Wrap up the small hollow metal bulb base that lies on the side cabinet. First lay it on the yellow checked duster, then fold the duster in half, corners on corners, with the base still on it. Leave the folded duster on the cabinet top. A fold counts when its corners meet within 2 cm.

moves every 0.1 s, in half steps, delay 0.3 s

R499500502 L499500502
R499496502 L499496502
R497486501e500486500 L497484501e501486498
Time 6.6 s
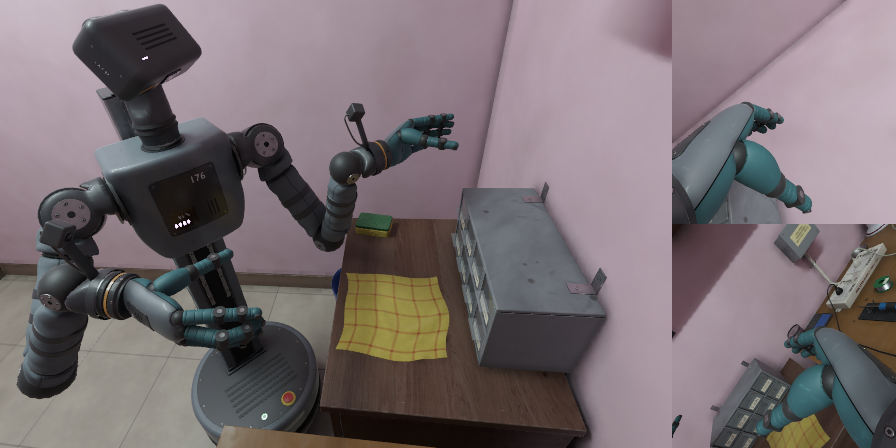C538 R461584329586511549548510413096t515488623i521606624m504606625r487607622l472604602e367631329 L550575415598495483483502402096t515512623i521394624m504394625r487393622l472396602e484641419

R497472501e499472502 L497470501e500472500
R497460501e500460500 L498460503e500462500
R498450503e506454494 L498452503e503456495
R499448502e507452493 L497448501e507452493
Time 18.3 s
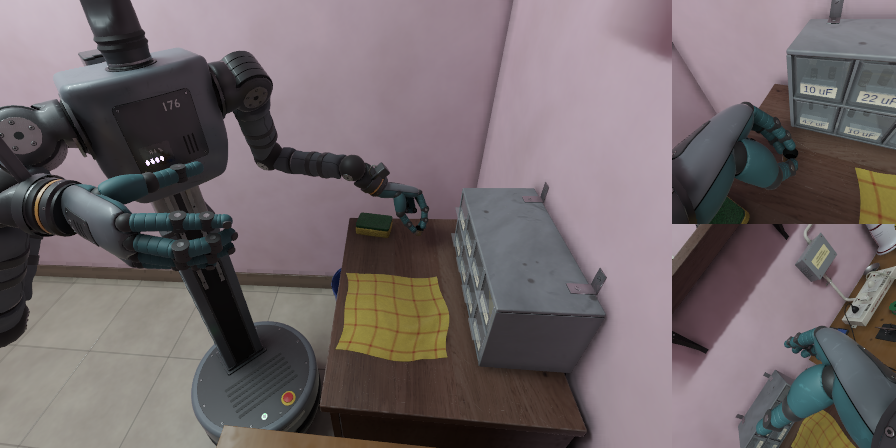C538 R461549329586511549548510413096t515488623i521606624m504606625r487607622l472604602e367596329 L537641420529585455412506452012t516468624i523444625m506440625r490458558l479459553e444607467

L437502422499506502500e506510484
L438502423500506500500e517510485
L438502423500506500500e520514477
L440502424500506500500e520516470
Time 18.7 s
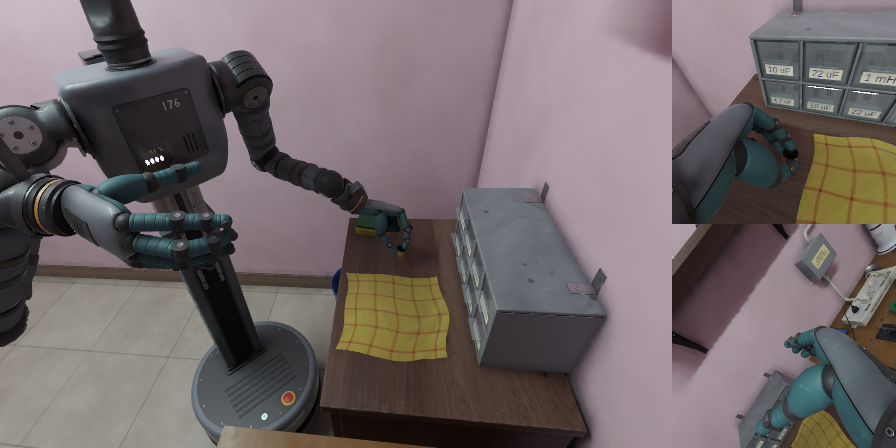C538 R461549329586511549548510413096t515488623i521606624m504606625r487607622l472604602e367596329 L523642403527585454410505456012t515469624i523444625m506440626r490458559l478459553e443608465

L441504427e520516466
L449510440499504502500e518514466
L462518456499504502500e512510474
L477526473e508506484
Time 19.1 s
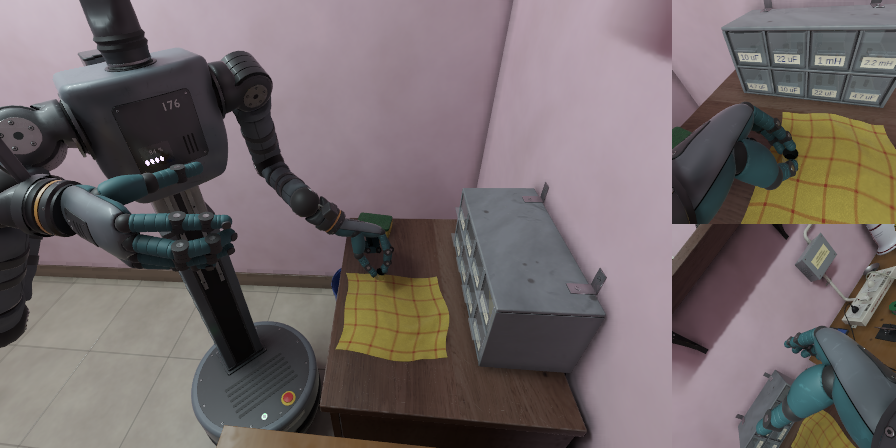C538 R461549329586511549548510413096t515488623i521606624m504606625r487607622l472604602e367596329 L510643386526585454409506459012t515469624i523444625m506440626r490458559l478459553e447611458

L487532487e512502493
L494534494e513502499
L498530499e507500500
L499520502t500498500m500502499e503500499
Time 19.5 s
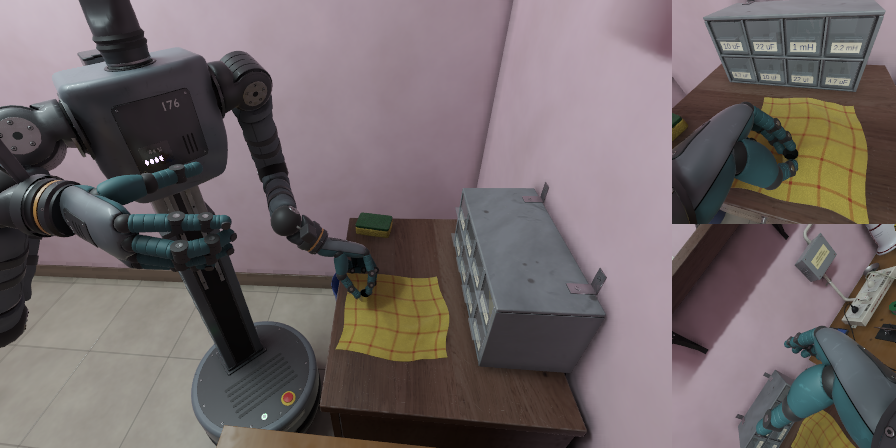C538 R461549329586511549548510413096t515488623i521606624m504606625r487607622l472604602e367596329 L503646377525585453408506461012t515469624i523444625m506440626r490458559l478459553e449613455

L499508502t501500500i500501500m500501500
Lt500501500i500499500m500499500
Lt500501500i500498500m500498500
Lt499502500i500497500m500497500
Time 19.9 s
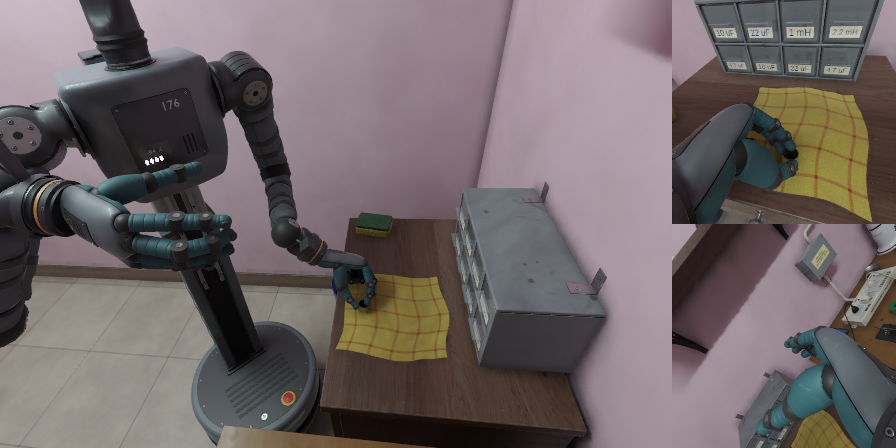C538 R461549329586511549548510413096t515488623i521606624m504606625r487607622l472604602e367596329 L502653376525585453408505461012t515469625i523445625m506440626r490458559l478459553e451613454

Lt500503500i500496500m500497500
Lt500507500i500489501m500492500r500500502l500500502
Lt500504499i500489500m500494499l500500503
Lt499502500
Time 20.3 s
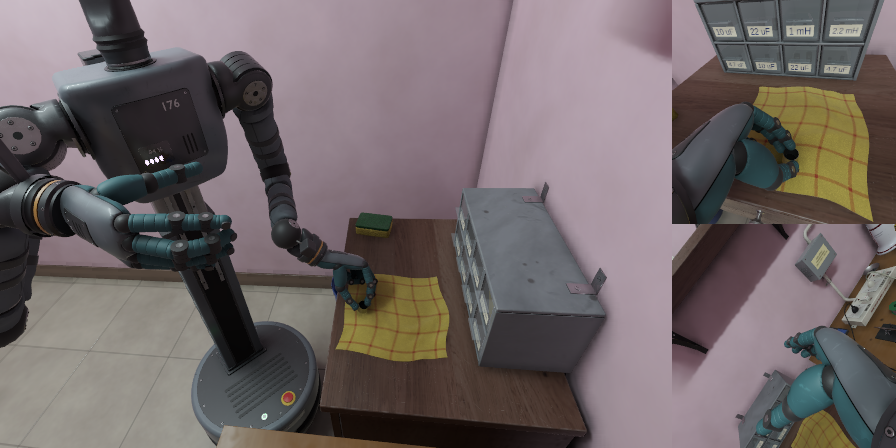C538 R461549329586511549548510413096t515488623i521606624m504606625r487607622l472604602e367596329 L502653376525585453408505461016t516471625i523443625m506438626r490458559l478459553e451613454

Lr500500502
Ll500500502
Lr500500502
Lr500500502
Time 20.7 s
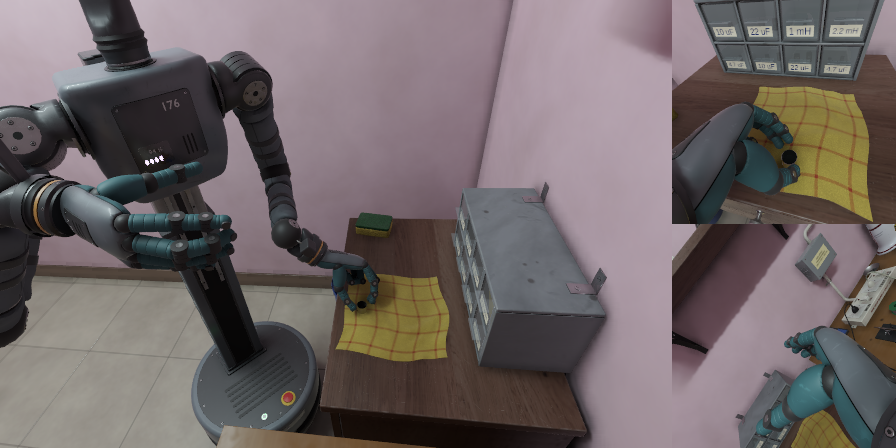C538 R461549329586511549548510413096t515488623i521606624m504606625r487607622l472604602e367596329 L502653376525585453408505461030t515476624i523432625m506431625r490458561l478459556e451613454

Ll501501501
Lr500501501
Lr500501501
L501500503l501501501
L501502503r500501501
hold
L502500501r500501501
hold
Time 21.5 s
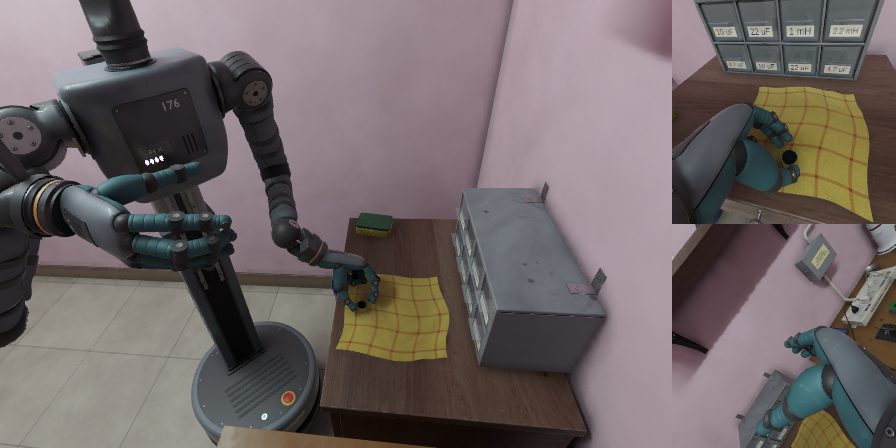C538 R461549329586511549548510413096t515488623i521606624m504606625r487607622l472604602e367596329 L502653376525585453408505461030t515476625i523431625m506431625r490459565l479461559e451613454

hold
L499480502
L504460505501502498500t500496500i500502500m500502500
L523452513507508500500t500495500i500504500m500504500
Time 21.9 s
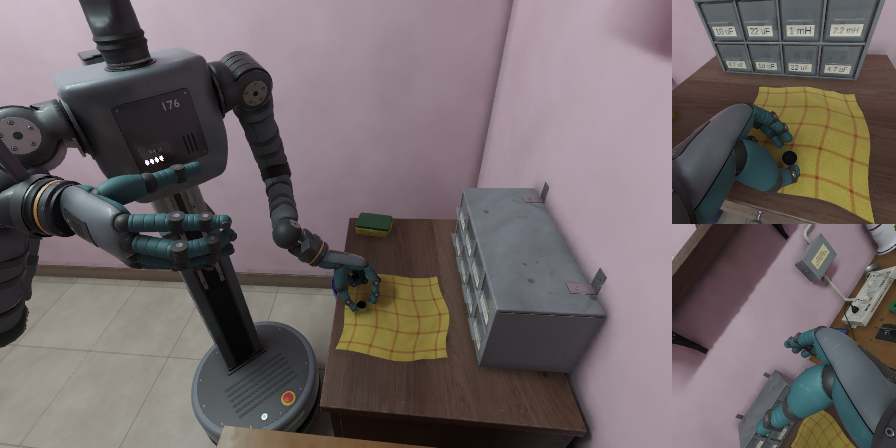C538 R461549329586511549548510413096t515488623i521606624m504606625r487607622l472604602e367596329 L502653376525585453408505461030t515476625i523431625m506431625r490460566l479461560e451613454

L544454520516514501500t500496500m500504500
L562468527523520501500t500497499i501500500m500501500e569488512
L568482531528522502500t501493498i500502500m500502499r500499498l500499498e577480518
L570492532529524500500t500499500i500499500m500501500r500499500l500499500e574474518
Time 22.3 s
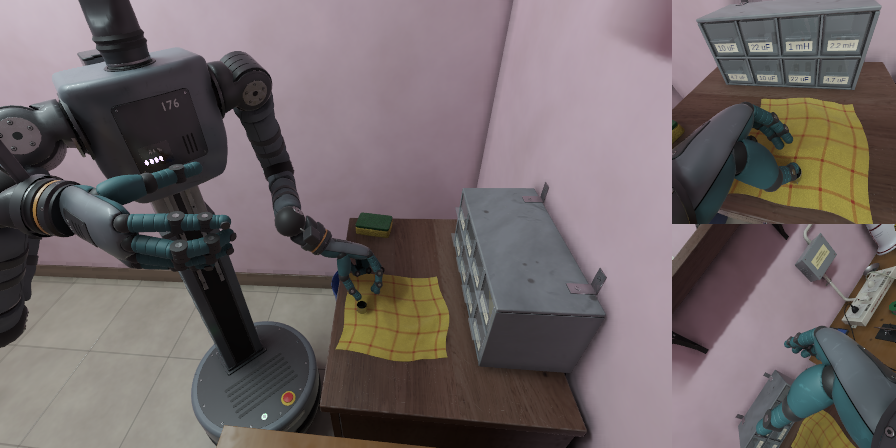C538 R461549329586510549548510413096t515488623i521606624m504606625r487607622l472604602e367596329 L507644378522587457406508467023t515472625i523434625m506434625r490460566l479461560e456612456

L570498532529524500500t500496500i499502500m500502500r500500499l500500499e568470517
L570504532528522502500t500504501i500501500m500500501r500500501l500501501e565466514
L570510532528522502500
L567516533529524500500r500500501
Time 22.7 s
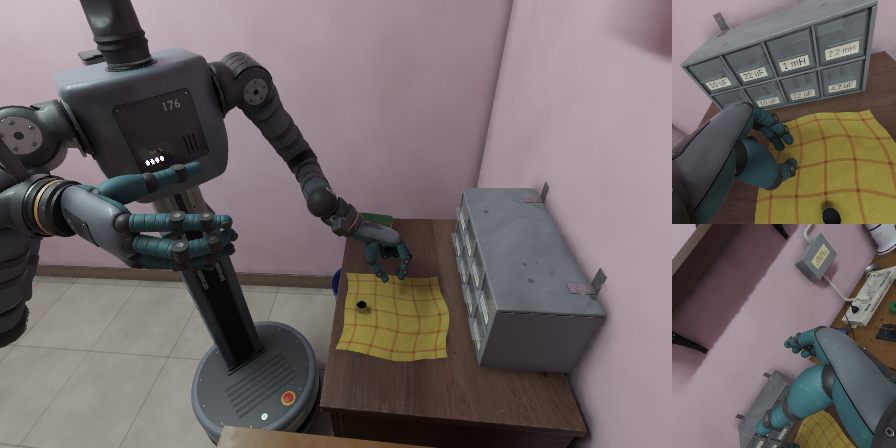C538 R461549329586511549548510413096t515488623i521606624m504606625r487607622l472604602e367596329 L521642385516594471402512484018t515468624i524434625m506435625r490459565l479460559e468608459

L562518529526522501500
L549516523521516502500
L532512517514512500500
L513504509
